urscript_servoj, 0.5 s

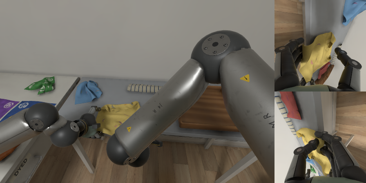R joints 110 -14 -123 120 -78 -37 50, 481 40 14, 72 6 -69, -69 6 -72, 0, tips 0 -9 145, 23 -6 144, 0 7 149, -23 -6 144. L joints 36 57 -41 140 -80 -57 -34, 504 224 38, 72 -7 -69, 69 6 72, 85, tips 0 52 145, 23 -52 147, 0 -51 146, -23 -51 147. Torso joints 616. Base. Camera 138 10 551, 75 7 -65, 9 -100 0
servoj([1.9256, -0.2367, -2.1447, 2.0935, -1.3614, -0.6522, 0.8721]) # right
rq_move(255) # right
set_thumb([0.000, -0.009, 0.145]) # right
set_index([0.023, -0.006, 0.144]) # right
set_middle([0.000, 0.007, 0.149]) # right
set_ring([-0.023, -0.006, 0.144]) # right
servoj([0.6351, 1.0013, -0.7145, 2.4382, -1.4027, -0.9908, -0.5973]) # left
rq_move(84) # left
set_thumb([0.000, 0.052, 0.145]) # left
set_index([0.023, -0.052, 0.147]) # left
set_middle([0.000, -0.051, 0.146]) # left
set_ring([-0.023, -0.051, 0.147]) # left
set_torso([0.616])
set_base([0.000, 0.000, 0.0000])

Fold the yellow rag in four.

servoj([1.9265, -0.2360, -2.1438, 2.0942, -1.3616, -0.6514, 0.8720]) # right
rq_move(254) # right
set_thumb([0.000, 0.003, 0.139]) # right
set_middle([0.000, -0.007, 0.143]) # right
servoj([0.6931, 1.0498, -0.8218, 2.4457, -1.3138, -0.9985, -0.6087]) # left
rq_move(112) # left
set_thumb([0.000, 0.047, 0.145]) # left
set_index([0.023, -0.043, 0.147]) # left
set_middle([0.000, -0.041, 0.146]) # left
set_ring([-0.023, -0.041, 0.147]) # left
set_base([0.000, 0.000, 0.0004])
